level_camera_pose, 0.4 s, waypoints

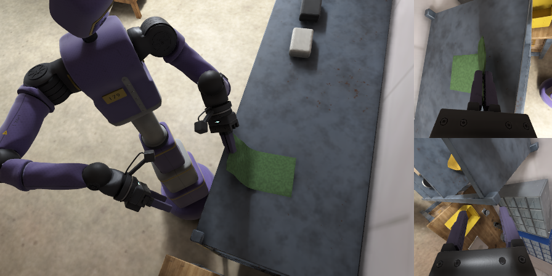R -186 701 150, 74 64 -23, 45 -71 -54, 48. L -10 686 287, 23 64 -73, -80 56 23, 3. Camera 2189, -10 90 42, 99 11 0
R454675287574564477545429446048 L498671322523564427420556523003

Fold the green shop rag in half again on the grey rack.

R454675288574564477545429446048 L511675318505573432408531526001
